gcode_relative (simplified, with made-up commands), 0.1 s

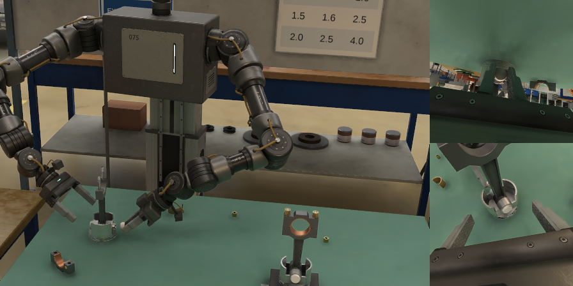R 517 -74 78, 4 82 -57, 100 -4 0, 106. L 497 62 34, 22 -71 -67, 95 30 0, 21. Camera 1977 726 969, -89 -24 -38, -28 96 4

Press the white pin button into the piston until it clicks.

T1 G91 G1 X0.6 Y7.0 Z-4.8
T2 G91 G1 X0.0 Y0.0 Z0.0 A0.0 B0.0 C0.0 S10.3
